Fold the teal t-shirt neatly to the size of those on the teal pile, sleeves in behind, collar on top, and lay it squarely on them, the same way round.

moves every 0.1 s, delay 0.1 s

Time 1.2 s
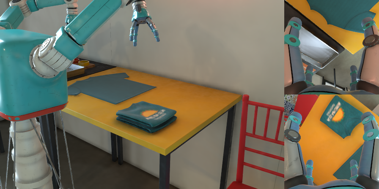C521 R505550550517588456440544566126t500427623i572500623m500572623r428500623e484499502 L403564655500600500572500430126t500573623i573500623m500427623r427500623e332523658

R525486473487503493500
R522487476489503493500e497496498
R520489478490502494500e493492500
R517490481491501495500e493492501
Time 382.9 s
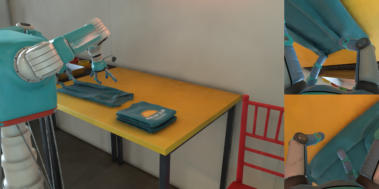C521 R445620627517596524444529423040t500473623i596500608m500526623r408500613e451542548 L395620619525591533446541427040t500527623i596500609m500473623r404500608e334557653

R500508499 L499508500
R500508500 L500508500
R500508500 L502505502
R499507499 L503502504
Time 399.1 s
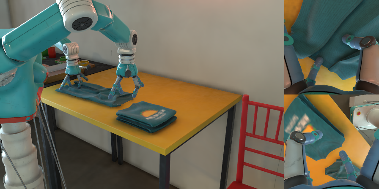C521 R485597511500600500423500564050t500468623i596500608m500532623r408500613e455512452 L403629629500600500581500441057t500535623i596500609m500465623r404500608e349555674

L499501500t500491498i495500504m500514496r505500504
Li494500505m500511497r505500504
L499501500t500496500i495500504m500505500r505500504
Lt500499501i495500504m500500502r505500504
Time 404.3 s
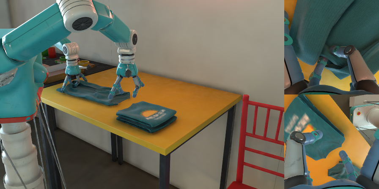C521 R485597511500600500423500564050t500468623i596500608m500532623r408500613e455512452 L402629629500600500581500441003t500505622i589500614m500489622r414500617e349556674

Li505500496
Li505500496m500503499
Lr498500498
hold
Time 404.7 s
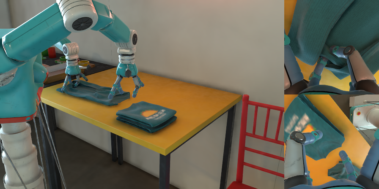C521 R485597511500600500423500564050t500468623i596500608m500532623r408500613e455512452 L402629629500600500581500441002t500505622i596500608m500488622r416500618e349556674

Lr498500499
hold
hold
hold
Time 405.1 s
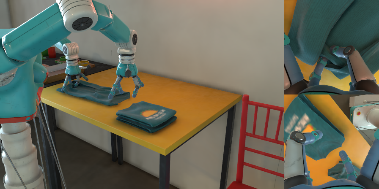C521 R485597511500600500423500564050t500468623i596500608m500532623r408500613e455512452 L403629629500600500581500441003t500505622i597500608m500488622r415500618e349556674

L500497499501500501500r498500499
L501492499501500502500
L501489498501500502500m500504499r498500498
L501488497
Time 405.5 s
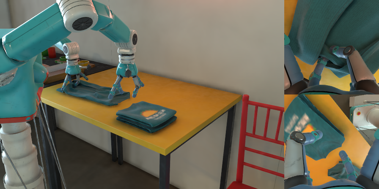C521 R485597511500600500423500564050t500468623i596500608m500532623r408500613e455512452 L403628628499600501581501441002t500504622i597500608m500489622r414500617e350556674

L501488497501500502500
L502488498502500502500m500504498r498500498
L505487497502500503500m500505498r498500499
L507486494502500504500
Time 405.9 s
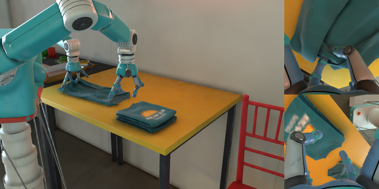C521 R485597511500600500423500564050t500468623i596500608m500532623r408500613e455512452 L403623628496600503581505441002t500505622i597500608m500489622r416500618e352557674

L508485493503499504500
L508485494503499504500
L507485494503500505500r498500499
L507487494503500505500
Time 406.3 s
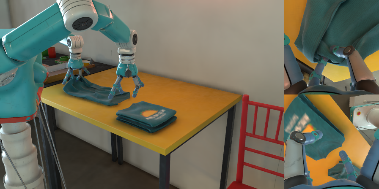C521 R485597511500600500423500564050t500468623i596500608m500532623r408500613e455512452 L407617625490599508580513442002t500505622i597500608m500490622r414500617e364563673

L505491496r498500498
L501496498
hold
Lr498500498
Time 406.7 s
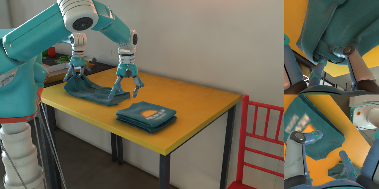C521 R485597511500600500423500564050t500468623i596500608m500532623r408500613e455512452 L408614624486599510580517442002t500505622i597500608m500490622r413500616e368564672

Lr497500497
Lr496500497
Lr495500496
L500498500r495500496
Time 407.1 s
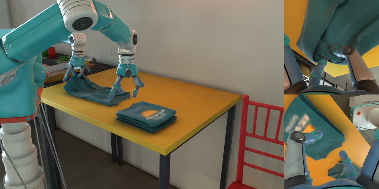C521 R485597511500600500423500564050t500468623i596500608m500532623r408500613e455512452 L408614624486599510580517442002t500505622i597500608m500490622r410500613e367564672

L505493496502500502500r495500496e514498499
L510488492503500504500r496500496e526497497
L513486490503500505500e532495494
L512486491503500505500e530493493
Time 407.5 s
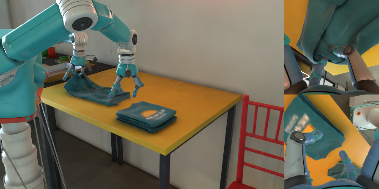C521 R485597511500600500423500564050t500468623i596500608m500532623r408500613e455512452 L411611622483598513579521443002t500505622i597500608m500489622r405500609e377563671

L512486491503500505500e530490492
L512485491503500505500r499500499e529488491
L512485491503500505500e527487490
L512486490503500505500e527486488
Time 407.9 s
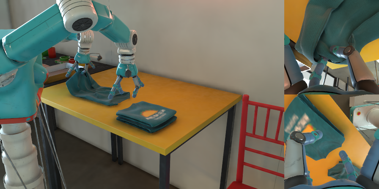C521 R485597511500600500423500564050t500468623i596500608m500532623r408500613e455513452 L416606618475595518577530444002t500505622i597500608m500489622r406500609e388558667

L514490489503500504500e527487487
L517493488503500504500e528489485
L518495487503500504500e526489486
L517495487503500504500e525488485
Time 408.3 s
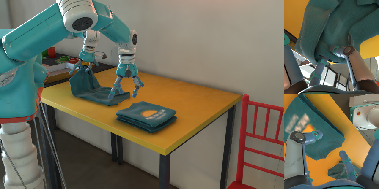C521 R485597511500600500423500564050t500468623i596500608m500532623r408500613e455512452 L422602614470593522575537445002t500505622i597500608m500489622r406500609e397554662

L517495486502500504500e525488482
R499497499 L518494486502500503500e524487481
Re500499501 L517495487503500503500e522486481
L516497487503500504500e521488480
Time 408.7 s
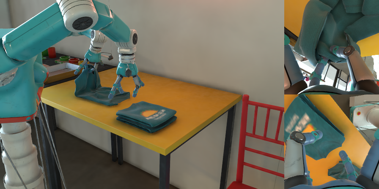C521 R485597511500600500423500564050t500468623i596500608m500532623r408500613e455512452 L430601607464589526572545447002t500505622i597500608m500489622r406500609e410547652

L517499488e519488480
L515503489501500501500e516491482
L515505489501500501500e515491482
L515506489e515492481
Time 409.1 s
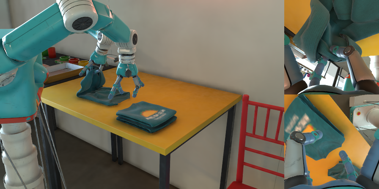C521 R485597511500600500423500564050t500468623i596500608m500532623r408500613e455512452 L437601602460587529571549449002t500505622i597500608m500489622r406500609e417542644

L515506489501501501500e513492482
L514506490e514494480
L515506489501500501500e514493478
L514505490e512494480
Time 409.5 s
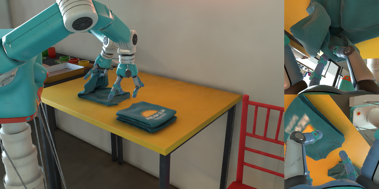C521 R485597511500600500423500564050t500468623i596500608m500532623r408500613e455512452 L444604597459586531569551449002t500505622i597500608m500489622r406500609e422539635

L509503494e507495487
L502500498500500500500e503499495
Le501501499
L499498500
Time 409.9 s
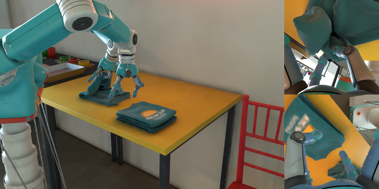C521 R485597511500600500423500564050t500468623i596500608m500532623r408500613e455512452 L447606595458585531569552450002t500505622i597500608m500489622r406500609e424538631

hold
hold
hold
hold
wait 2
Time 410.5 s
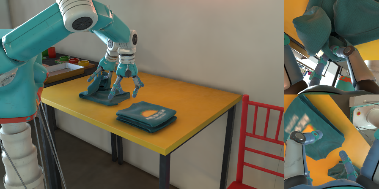C521 R485597511500600500423500564050t500468623i596500608m500532623r408500613e455512452 L447606595458585531569552450002t500505622i597500608m500489622r406500609e424538631

L500499499
L503503497500500501500
L506508495
L508510494501500501500
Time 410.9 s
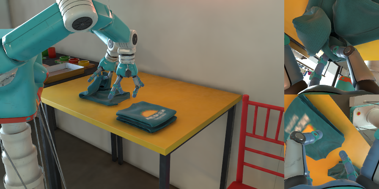C521 R485597511500600500423500564050t500468623i596500608m500532623r408500613e455512452 L448607594457585531569553450002t500505622i597500608m500489622r406500609e425540630

L508510494501500501500
L508509494501500501500
L508509494501500501500
L506509495
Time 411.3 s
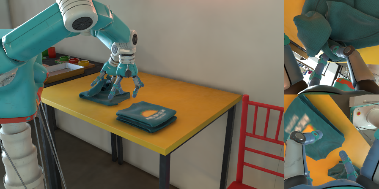C521 R485597511500600500423500564050t500468623i596500608m500532623r408500613e455512452 L452612592456584532568554451002t500505622i597500608m500489622r406500609e429544624

L505509496
L504509497500500500500
L504509496501500501500
L504508496
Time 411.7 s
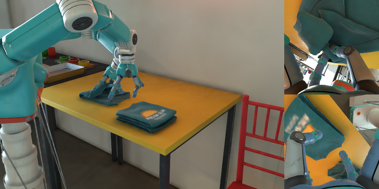C521 R485597511500600500423500564050t500468623i596500608m500532623r408500613e455512452 L454616590455583533567555451002t500505622i597500608m500489622r406500609e430547621

L504508496
L502505498500500500500
hold
hold
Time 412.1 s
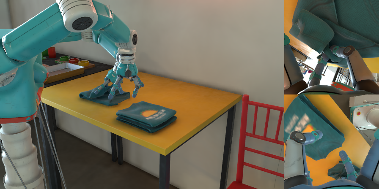C521 R485597511500600500423500564050t500468623i596500608m500532623r408500613e455512452 L456620589455583533567556451002t500505622i597500608m500489622r406500609e431549619

hold
L499498500t500503500m500501501
hold
Lt500503500
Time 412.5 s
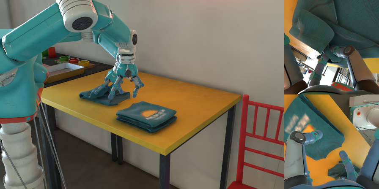C521 R485597511500600500423500564050t500468623i596500608m500532623r408500613e455512452 L456620589455583533567556451003t500507622i597500608m500490623r406500609e431549619

Lt500504500
hold
Lt500504500
Lt500504500
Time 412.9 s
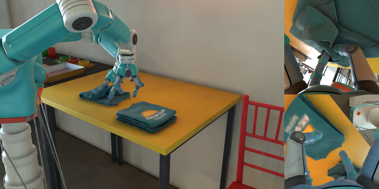C521 R485597511500600500423500564050t500468623i596500608m500532623r408500613e455512452 L456619589455583533567556451007t500510622i597500608m500490623r406500609e431549619

Lt500504500
Lt500504500
Lt500504500r499500499
Lt500504500
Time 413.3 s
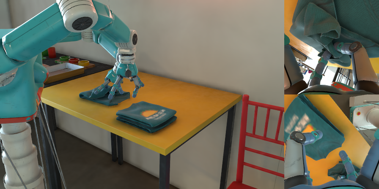C521 R485597511500600500423500564050t500468623i596500608m500532623r408500613e455512452 L456619589455583533567556451012t500516622i597500608m500490623r406500609e431549619

Lt500504500
Lt500504500
Lt500505500
Lt500505500
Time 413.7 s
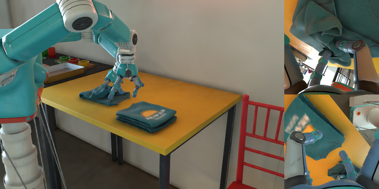C521 R485597511500600500423500564050t500468623i596500608m500532623r408500613e455512452 L456619589455583533567556451017t500521622i597500608m500490623r406500609e431549619

Lt500506501
Lt500506501
Lt500506501
Lt500506500
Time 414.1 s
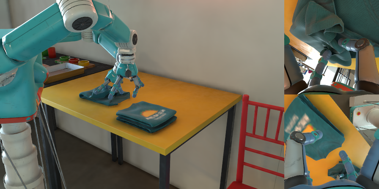C521 R485597511500600500423500564050t500468623i596500608m500532623r408500613e455512452 L456619589455583533567556451024t500528623i597500608m500490623r406500609e431549619

Lt500506500
Lr499500499
hold
L501499498499500498500
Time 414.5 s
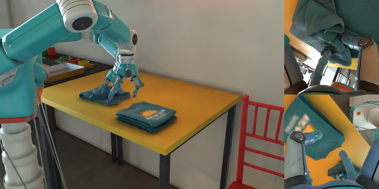C521 R485597511500600500423500564050t500468623i596500608m500532623r408500613e455512452 L456619589455583533567556451030t500534623i597500608m500490623r406500609e431549619

L505499496496500495500
L508500495495500492500
L508500495495500491500r499500499
L507499495494500491500
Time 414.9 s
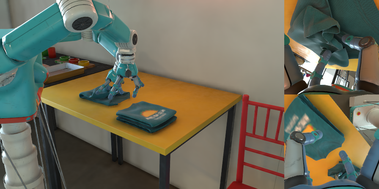C521 R485597511500600500423500564050t500468623i596500608m500532623r408500613e455512452 L458620587461588529571548448031t500535623i597500608m500490623r406500609e430548621

L507498495494500491500
L506498496494500491500
L506497496494500491500r499500499
L506497496494500490500
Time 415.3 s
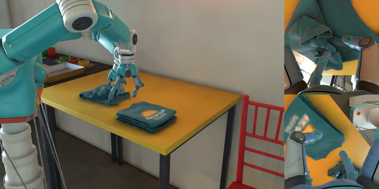C521 R485597511500600500423500564050t500468623i596500608m500532623r408500613e455512452 L462620585473594520576533444031t500535623i597500608m500490623r406500610e428547625

L507497496494500490500
L506494499494500491500
L503489503494500492500r499500499
L502485506495500492500
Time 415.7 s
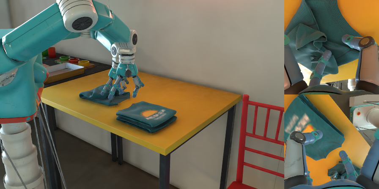C521 R485597511500600500423500564050t500468623i596500608m500532623r408500613e455512452 L465619583485598512579519442031t500535623i597500608m500490623r407500610e427546629

L502484505495500493500
L502484505495500493500
L502484506495500493500r499500499
L501488504497500494500
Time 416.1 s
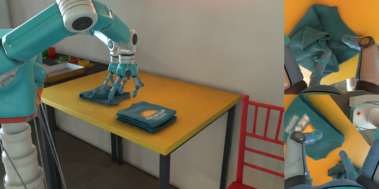C521 R485597511500600500423500564050t500468623i596500608m500532623r408500613e455512452 L466612586496600503581504441031t500535623i597500608m500490623r407500610e421542638

L500494501
hold
Lr499500499
Lt500503500r502500502
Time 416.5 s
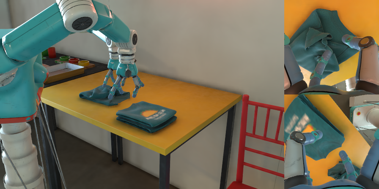C521 R485597511500600500423500564050t500468623i596500608m500532623r408500613e455512452 L467610586500600501581500441031t500535623i597500608m500490623r407500610e420541639

Lt500509501i495500504
Lr505500504
Lt500509500i495500504r505500504
Lt500509500i495500504r505500504
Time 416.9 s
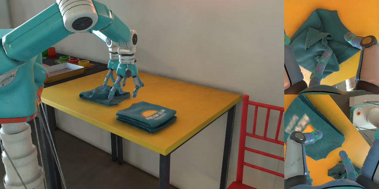C521 R485597511500600500423500564050t500468623i596500608m500532623r408500613e455512452 L467610586500600501581500441039t500543624i593500611m500490623r410500613e420541639

Lt500509500i495500504r505500504
Lt500509499i495500504r506500503
Lt500509499i495500504r506500503
Lt500509499i494500504r506500503
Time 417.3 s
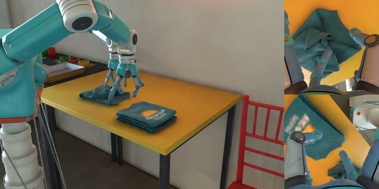C521 R485597511500600500423500564050t500468623i596500608m500532623r408500613e455512452 L467610586500600501581500441049t500553624i588500615m500490623r417500617e420541639

Lt500509498i494500503r506500503
Lt500509498i494500503r506500503
Lt500509498i494500503r506500503
Lt500509497i494500503r506500503
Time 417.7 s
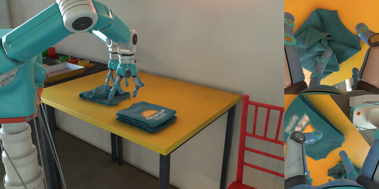C521 R485597511500600500423500564050t500468623i596500608m500532623r408500613e455512452 L467611586500600501581500441061t500565622i581500619m500490623r423500620e420541639

Lt500509497r505500502
L492499503498500498500t500508497i496500502
L480499507497500496500t500506498i497500501r502500501
L473499511497500495500t500505498r502500501
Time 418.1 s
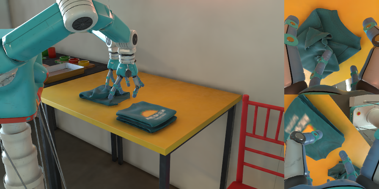C521 R485597511500600500423500564050t500468623i596500608m500532623r408500613e455512452 L466611587501600500581499441070t500574619i576500621m500490623r428500623e419541641

L471499511497500494500t500504499
L471500510496500494500t500503499i498500500r501500500e472494524
L471501511496500495500t500503499i498500501e471496523
L473502511497500495500t500503499i498500501
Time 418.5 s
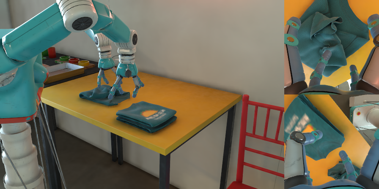C521 R485597511500600500423500564050t500468623i596500608m500532623r408500613e455512452 L453611592510599493580488442076t500580617i573500622m500490623r430500623e405539654

L476504510497500495500i497500501r501500500
L479506510497500495500t500503499i499500500
L480507511497500496500t500503499i499500500r501500500
L479507511497500496500t500503499i499500500r501500500
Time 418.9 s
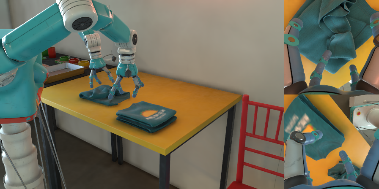C521 R485597511500600500423500564050t500468623i596500608m500532623r408500613e455512452 L443613597517598488579479443080t500584616i571500623m500490623r431500623e394540662

L479507510497500495500t500503499r502500500
L484508507497500496500t500503498i498500500
L491509504t500504498r502500500
L496510501t500504498i498500500r502500500
